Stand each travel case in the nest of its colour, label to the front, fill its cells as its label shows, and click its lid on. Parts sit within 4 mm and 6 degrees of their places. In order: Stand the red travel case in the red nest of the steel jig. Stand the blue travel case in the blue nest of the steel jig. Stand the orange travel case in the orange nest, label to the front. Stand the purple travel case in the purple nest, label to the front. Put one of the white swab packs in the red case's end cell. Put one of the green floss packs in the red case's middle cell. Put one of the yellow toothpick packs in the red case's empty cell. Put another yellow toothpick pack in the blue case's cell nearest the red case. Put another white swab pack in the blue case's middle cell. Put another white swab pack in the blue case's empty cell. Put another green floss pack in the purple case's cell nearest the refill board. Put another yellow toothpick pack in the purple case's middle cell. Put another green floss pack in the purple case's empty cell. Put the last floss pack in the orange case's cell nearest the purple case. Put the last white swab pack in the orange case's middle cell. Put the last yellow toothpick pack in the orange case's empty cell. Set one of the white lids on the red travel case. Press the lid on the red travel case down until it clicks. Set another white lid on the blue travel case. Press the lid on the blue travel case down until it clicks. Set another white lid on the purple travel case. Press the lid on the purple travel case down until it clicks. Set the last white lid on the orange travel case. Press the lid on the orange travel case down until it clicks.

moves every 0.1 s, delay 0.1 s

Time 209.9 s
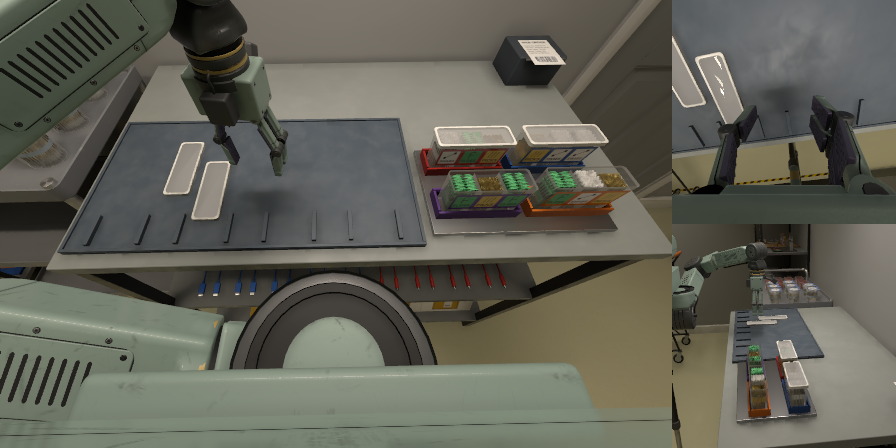C560 R462578327500600500599500489068e414541257 E499560

R449516493500489501500e501499462
R454522493500493501500e500506469
R461527494500496500500
R475526497
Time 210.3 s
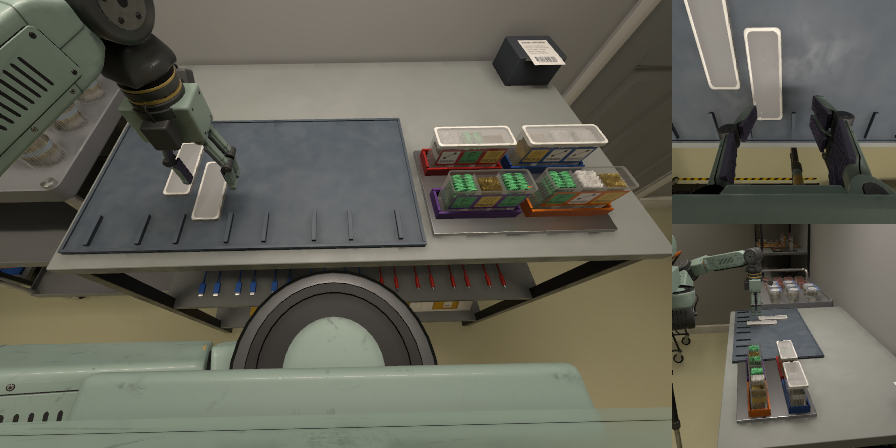C560 R441586323500600500600500503068e413544241 E499560

R488521499
R497511500
R500503500
hold
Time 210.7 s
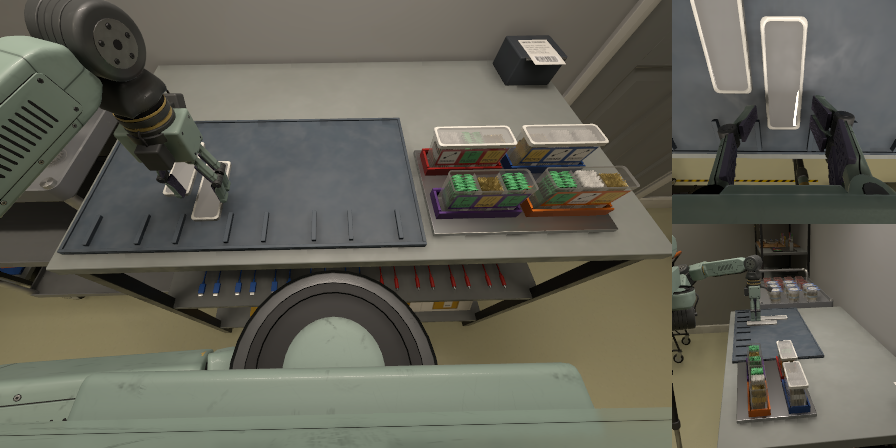C561 R436594323500600500600500504069e412549237 E499560

hold
R500506500
R500511500
R500513500
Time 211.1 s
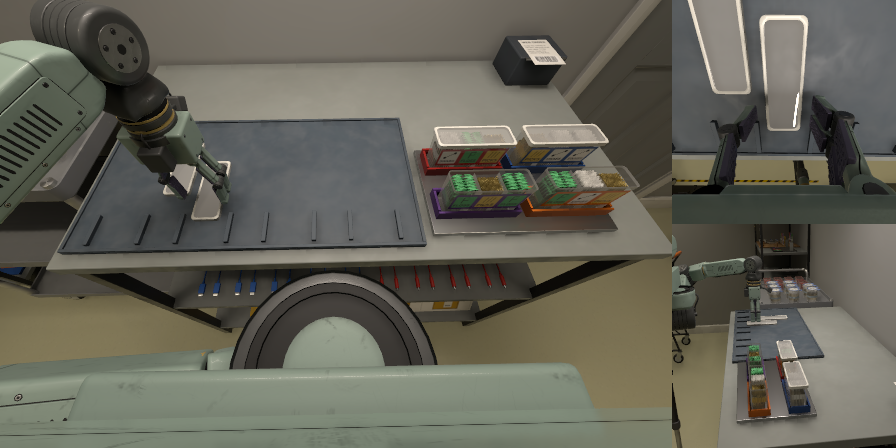C560 R436595323500600500600500504068e412550237 E499560

R500512500
R500510500
R500506500
hold
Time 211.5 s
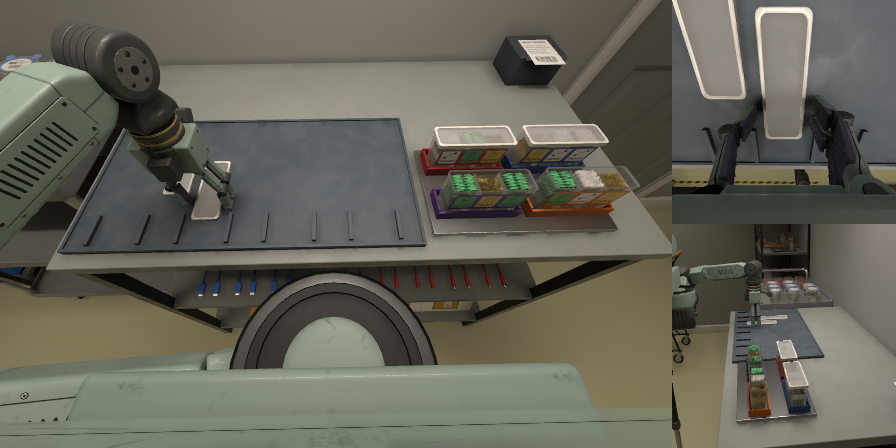C561 R436600323500600500600500504069e411552237 E499560

hold
R500500500500500500480
hold
hold
hold
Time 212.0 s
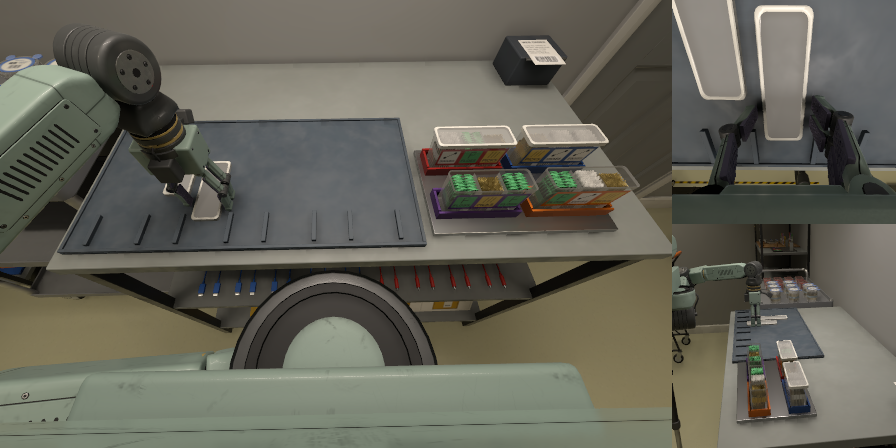C561 R436600323500600500600500504065e411553237 E499560

hold
hold
R501500500
R502493500
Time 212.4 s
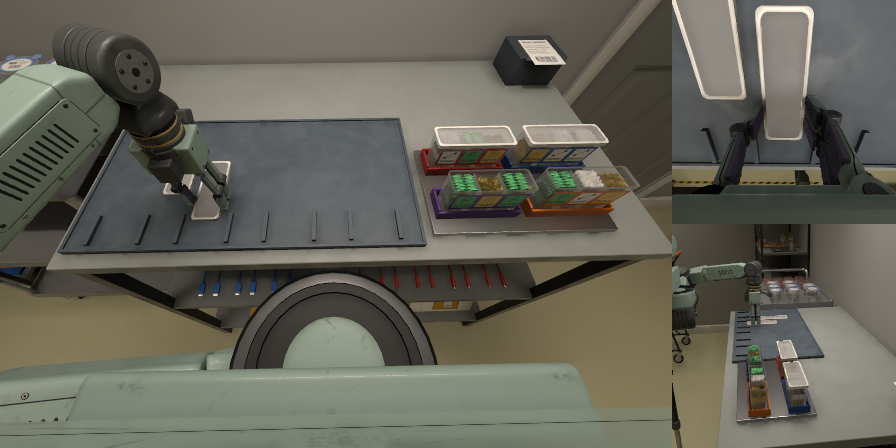C560 R436600323500600500600500504051e411552237 E499560

R503482500
R510469500500501500500
R520462499500503500500
R531463499500508500500
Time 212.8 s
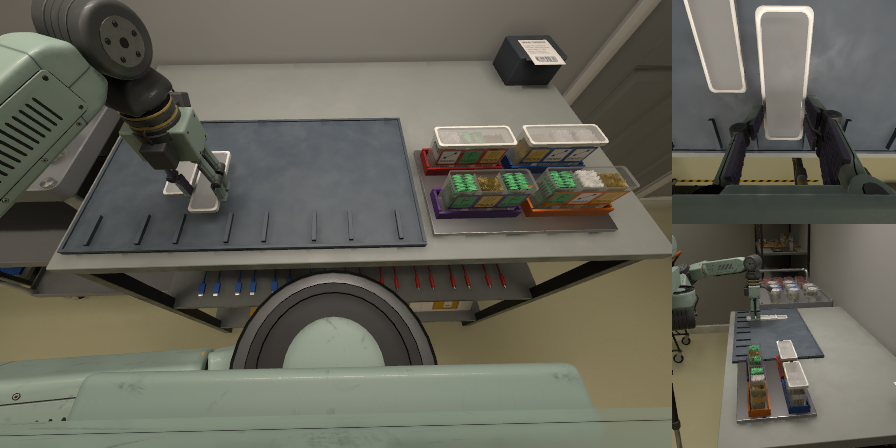C561 R440590323500600500600500503051e412549238 E499560

R538470499500513500500
R541477499500516500500
R540484499500517500500
R540488500499518500500
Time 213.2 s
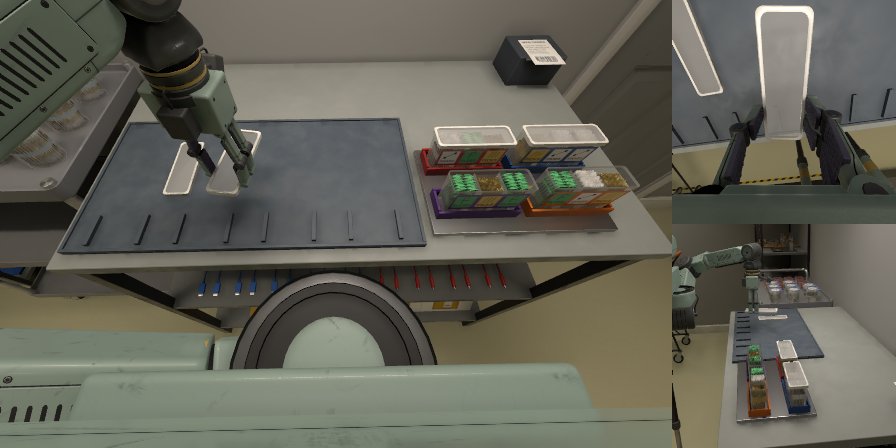C561 R456578322499600501599501484051e414541244 E499560

R541490499499519499500
R542493499500518499500
R541495499500518499500
R542496499500518500500
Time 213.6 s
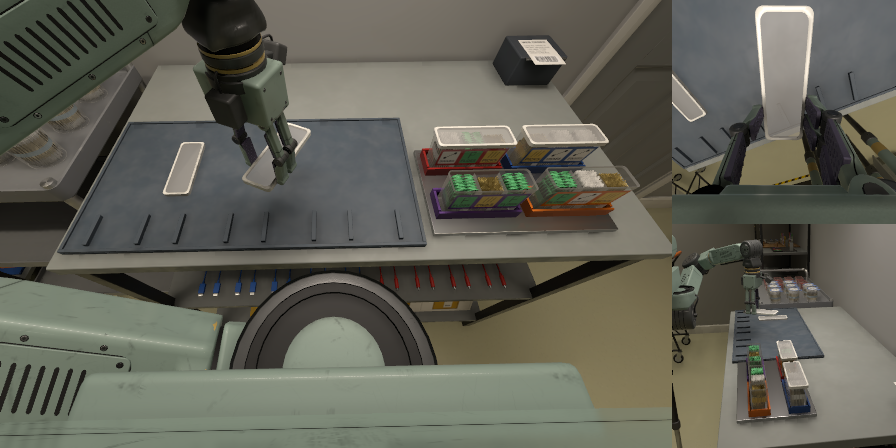C560 R474574322499600500591501458051e415537255 E499560

R542497500500518500500
R542498500500518499500
R542499499500518499500
R542500499500518499500
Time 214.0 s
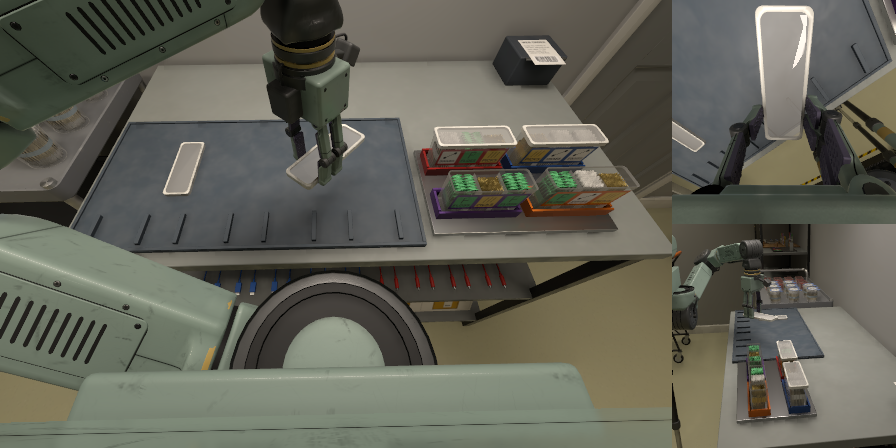C560 R492573322499600500575501434051e419533270 E499560

R542500499500518499500
R542500499500518500500e520502546
R541500499500518500500e522507548
R542500500499518499500
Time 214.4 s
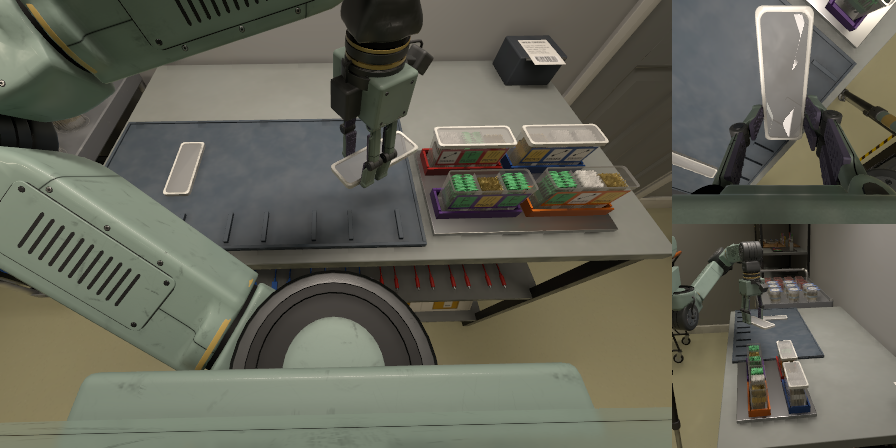C560 R510573321499600500555501416051e427530287 E499560

R542500499500518499500
R541501499500518499500e531498536
R542501499500518499500e537509544
R543501499500518500500e539509541
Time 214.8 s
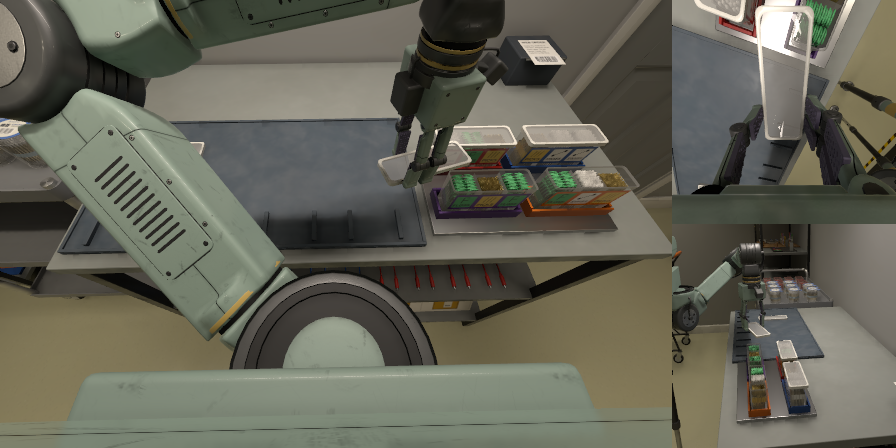C560 R528573321500600500530500405051e439530305 E499560

R545501499500517500500
R546502499500514499500
R546503499501511499500e544501525
R537503500501507499500e538510524
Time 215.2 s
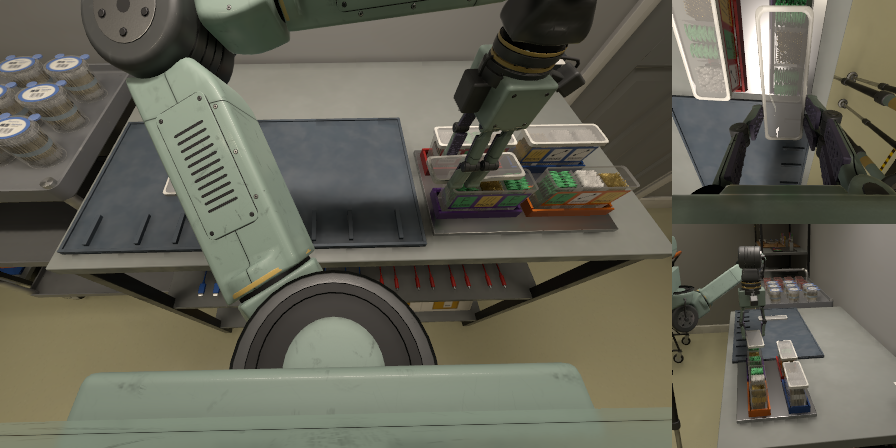C560 R548574321499600500507500400051e457531320 E499560

R524504500e525510516
R511502500
hold
R500500500
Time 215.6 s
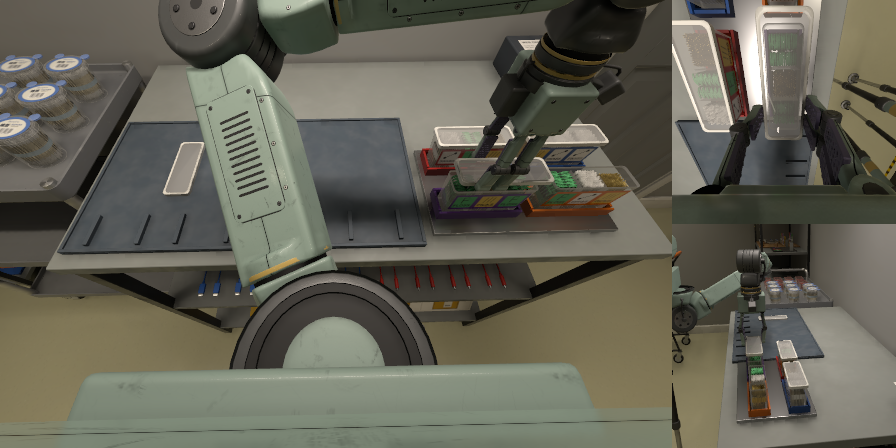C561 R557575321500600500503500400051e469534327 E499560

hold
R499501500
R498504500
R497507500
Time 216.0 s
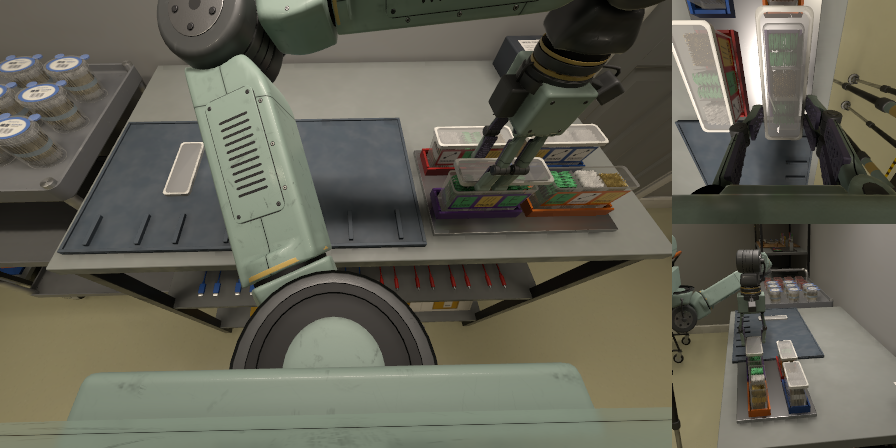C560 R557575321500600500503500400051e469534327 E499560

R498509500
R498511500500499500500
R499510500
R500507500
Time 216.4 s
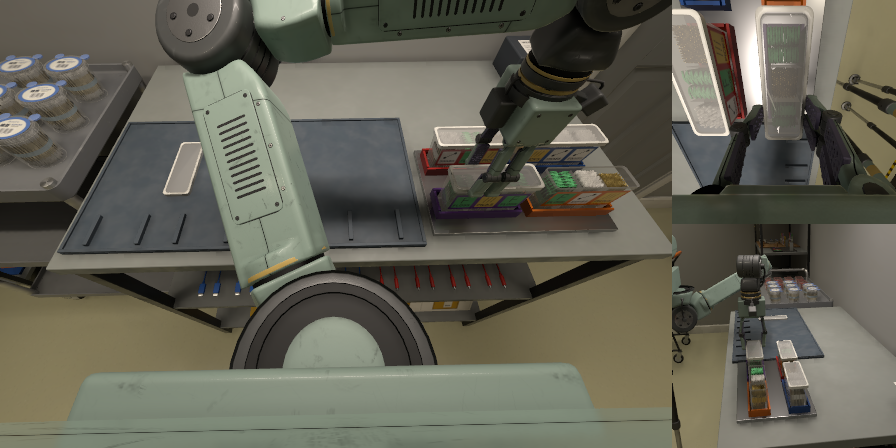C561 R556580321500600500504500400051e467535327 E499560

hold
R500501500
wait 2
R500501500500500500509
hold
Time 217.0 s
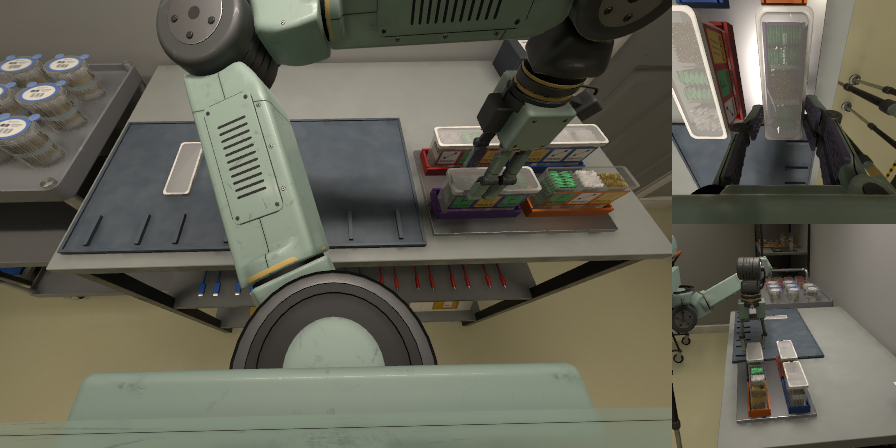C560 R556581321500600500504500400051e467536327 E499560

hold
hold
hold
hold
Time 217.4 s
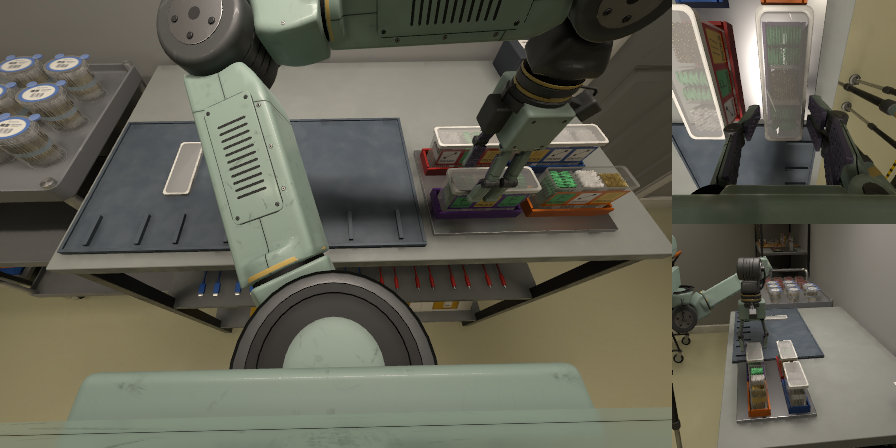C561 R556581321500600500504500400060e467536327 E499560

R500498500
R500496500
R500494500
R500493500
R500494500
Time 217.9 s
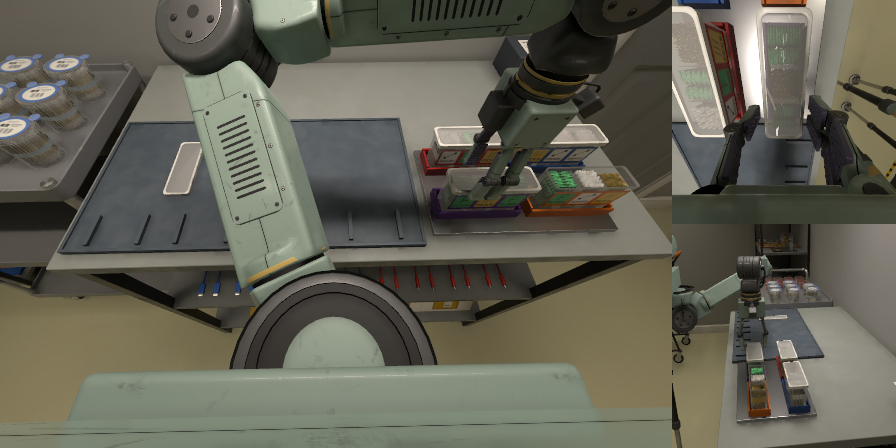C561 R556580321500600500504500400060e467536327 E499560

hold
hold
R500501500500500501478
hold
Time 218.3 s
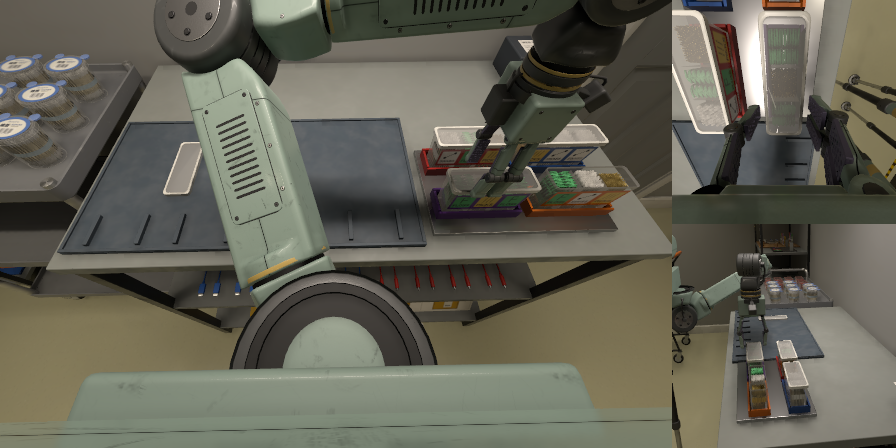C561 R556578321500600500504500400060e467535327 E499560

R500500500500500500500
hold
hold
hold
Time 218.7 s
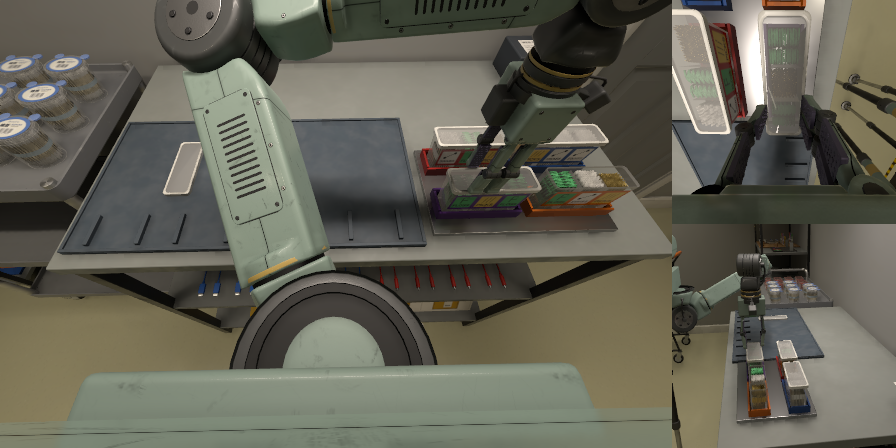C561 R556578321500600500504500400039e468535327 E499560

R501500500
R507500500
R514501500
R517502501
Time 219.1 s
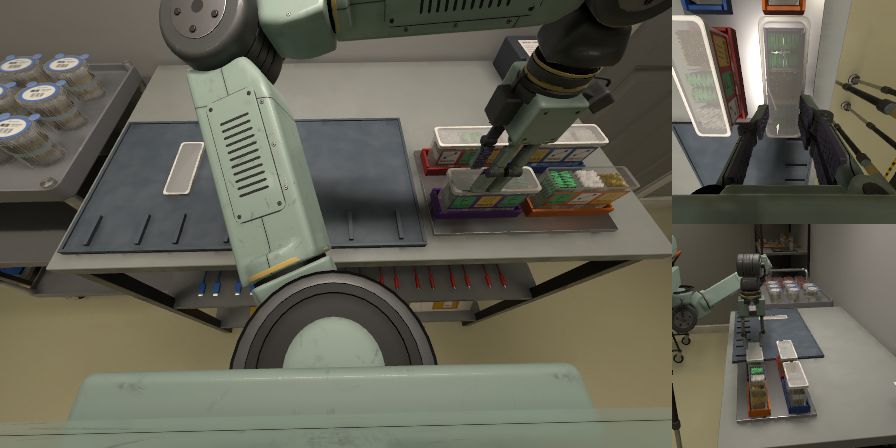C561 R558578321500600500504500400038e469535327 E499560

R516503501
R510505500
R505509500
R502512500
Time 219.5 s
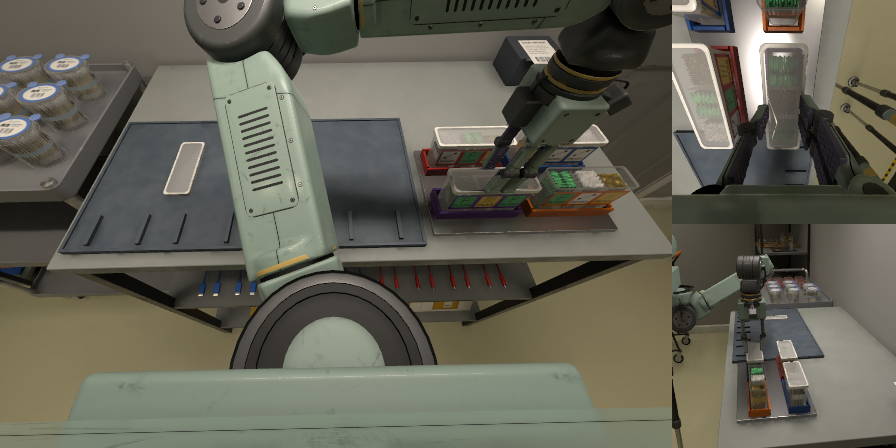C560 R563579321500600500504500400038e475534329 E499560

R502515500
R502515501
hold
hold
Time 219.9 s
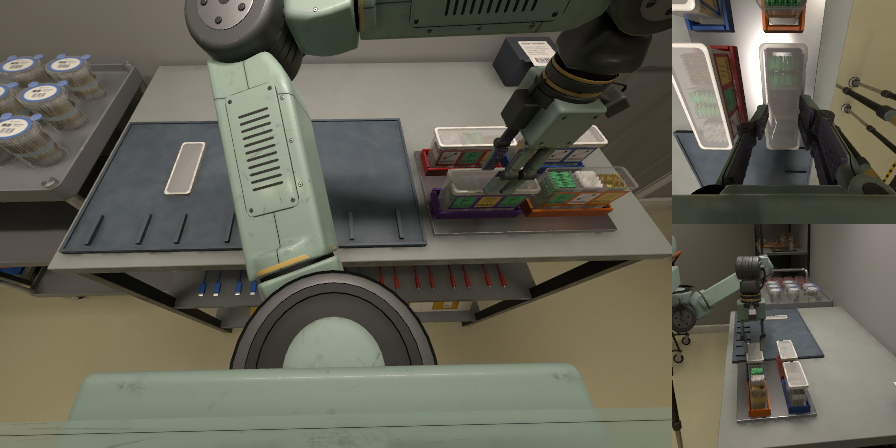C560 R563580321500600501504501400039e475534329 E499560

R502506501499500500528
R499497501
R482493504500498499500
R461490506500495499500
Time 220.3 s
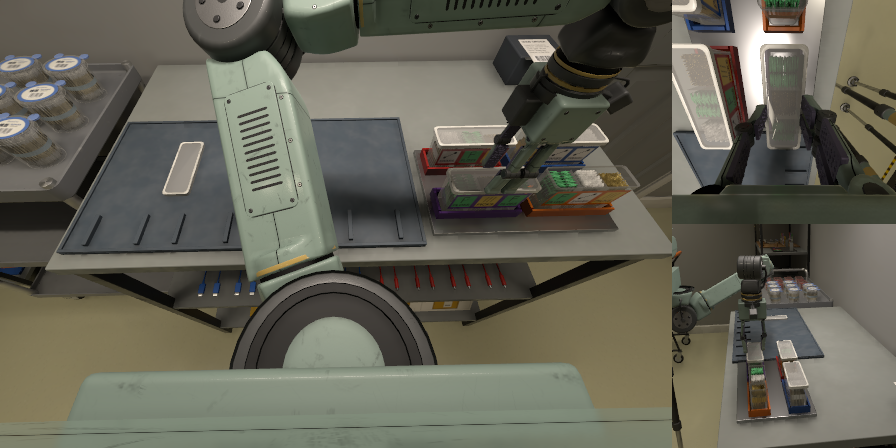C561 R562578321499600500504500400047e474533328 E499560

R448492508500491500500
R445496509500487500500
R447498509500484500500
R447499509500482501500
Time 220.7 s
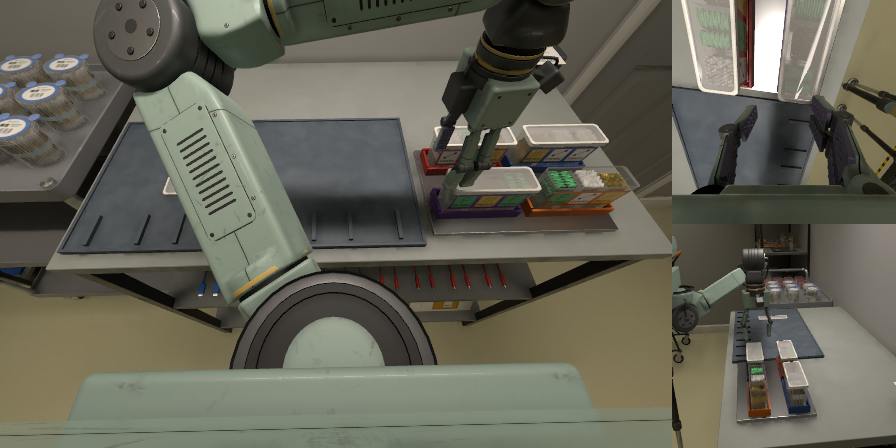C561 R540576325501600500520500402068e455536321 E499560

R447499509500481501500
R447499509499480501500
R447500509499481501500
R447500509500481501500e466503459
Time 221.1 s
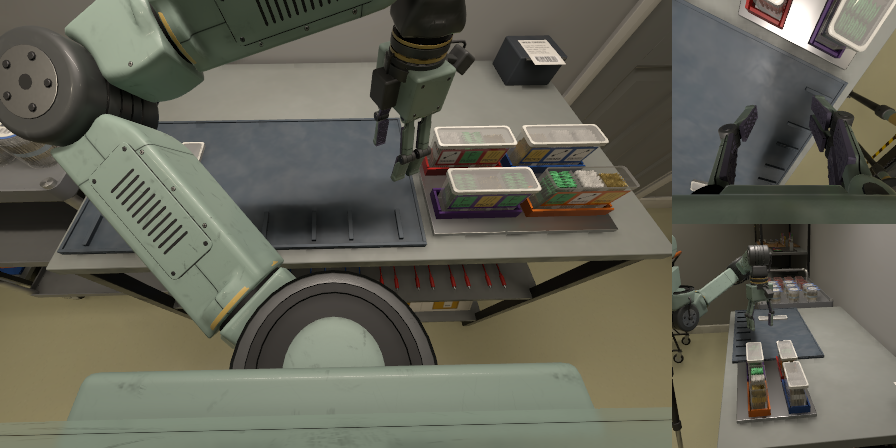C560 R518575328500600500546500411068e436539307 E499560

R448500509500481501500e470496454
R449499508500482501500e475497456
R448500509500481500500e478505461
R449501509500481500500e483499459
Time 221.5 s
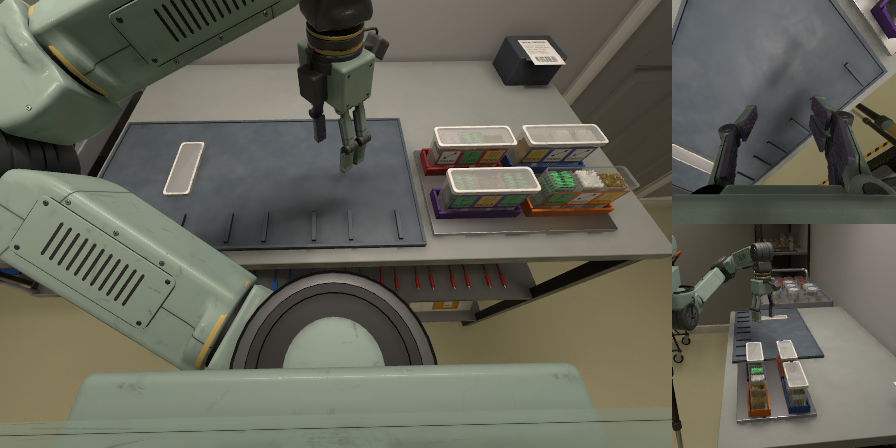C560 R495575332500600500569500428068e423540288 E499560

R448501509500481501500e488491457
R448500508500482501500e490495463
R449502509500482501500
R448503510500481501500
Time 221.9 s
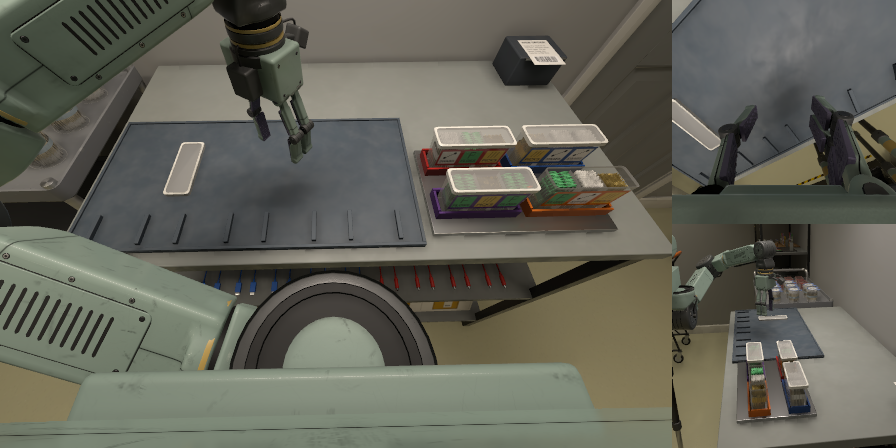C560 R472576336501600500587499450068e416540271 E499560

R448504509501481501500
R449505508501481501500
R449507509500481501500
R448509509500481501500
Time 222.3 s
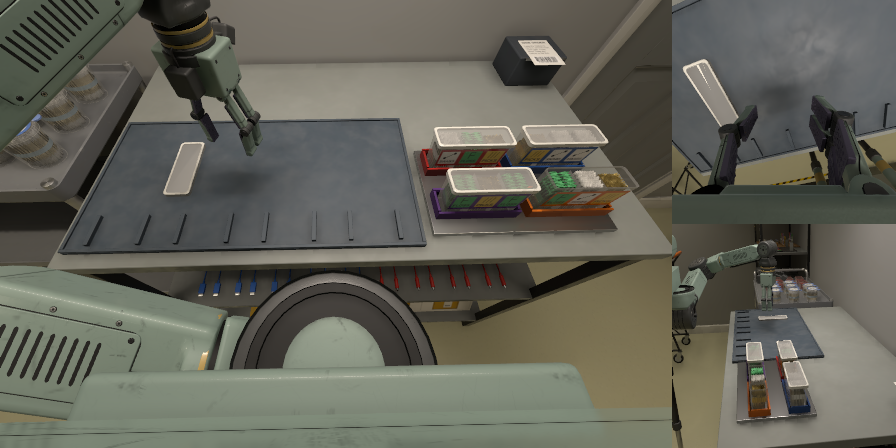C560 R450578339500600500597500477068e414542261 E499560

R449512509500484501500
R451516509500487501500
R454523509500490500500e498505494
R460529507501494500500e499502493
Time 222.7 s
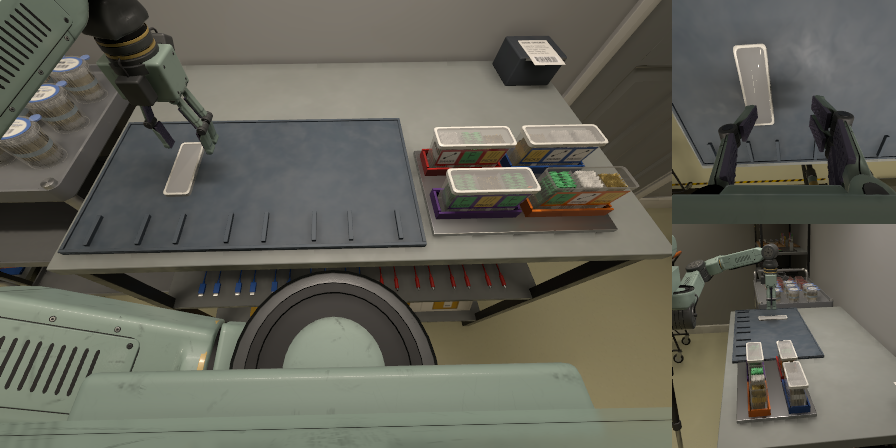C560 R428584343501600499600499500068e412545257 E499560

R474527505501498501500e499503495
R489522503
R498512502
hold
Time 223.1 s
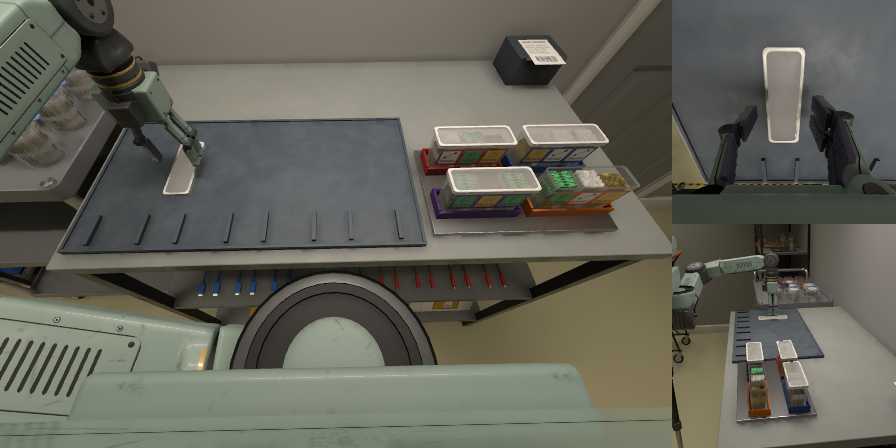C561 R418594344500600500600500503068e412547255 E499560

R501500500
hold
R500501501
R500505501
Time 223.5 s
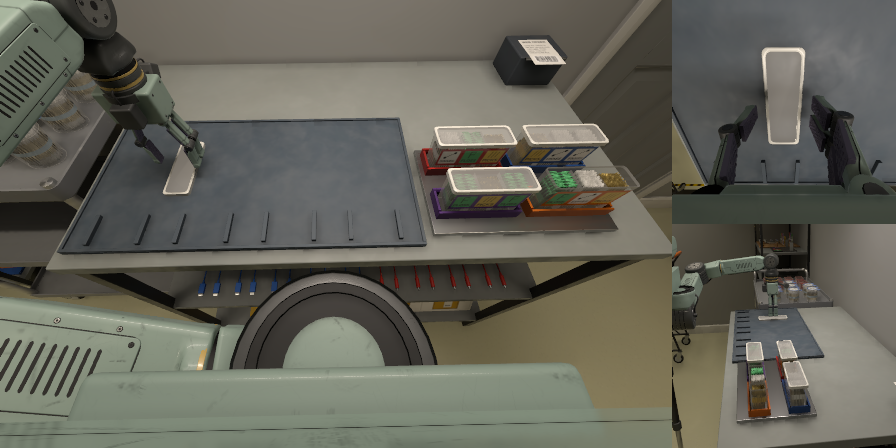C561 R418594344500600500600500503068e411547255 E499560

R500510500
R500512500
R500511500
R500508500
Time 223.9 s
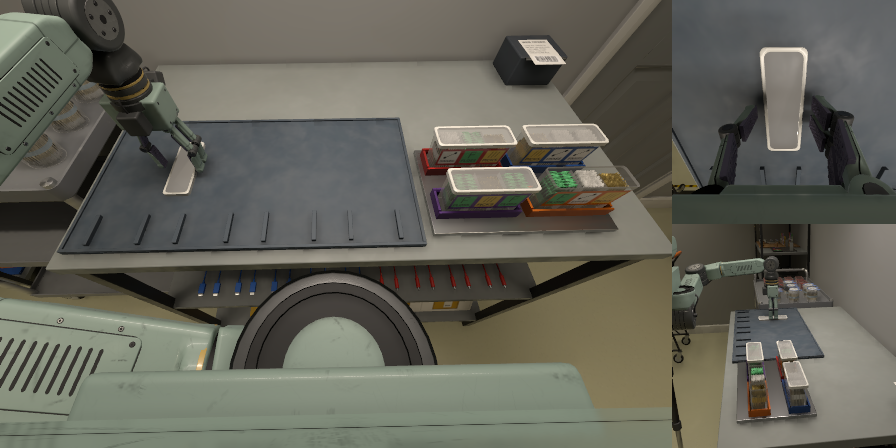C561 R418598344500600500600500503068e411549255 E499560

R500506500
hold
hold
R500500500500500500481
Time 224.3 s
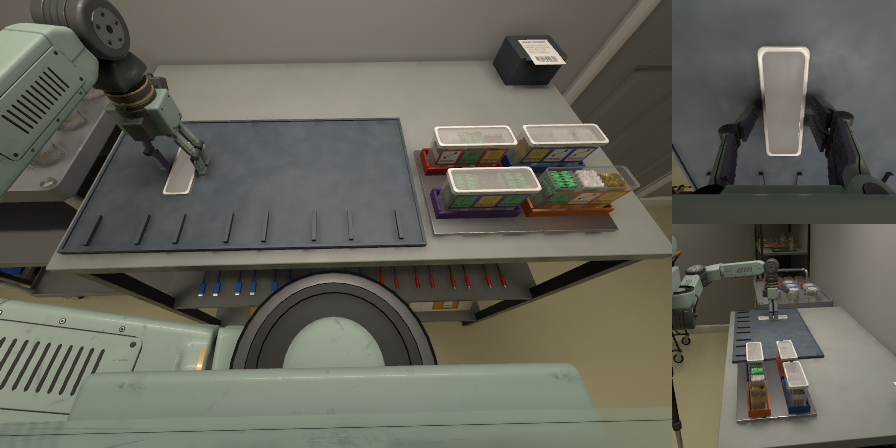C561 R418600344500600500600500503068e411550255 E499560

hold
hold
hold
hold
